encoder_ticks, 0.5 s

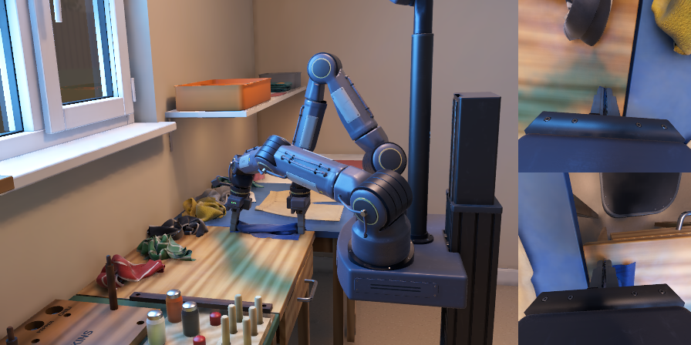R joints -19 34 -30 132 -15 16 8, 325 -233 775, 0 -1 -100, 0 100 -1, 4. L joints -33 90 27 36 -56 68 -120, 559 -226 776, 22 0 -98, 0 -100 0, 4. Torso joints 466. Base. Camera 41 1355 1353, 25 -94 -23, -97 -25 -4
1836,2440,1709,3550,1874,2225,2143,4,1670,3076,2355,2454,1409,2818,685,4,466,0,0,2048

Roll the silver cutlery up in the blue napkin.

1614,2473,1574,3548,1843,2287,2270,4,1733,2994,2383,2591,1425,2716,719,4,466,0,0,2048
